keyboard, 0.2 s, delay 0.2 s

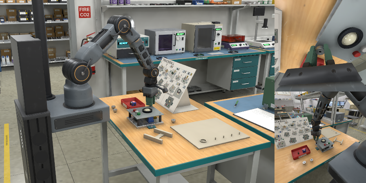R 79 580 1622, 1 100 1, -46 1 -89, 23. Base. Camera 666, 0 30 95, 100 0 0

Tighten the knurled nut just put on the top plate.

> e24 x8
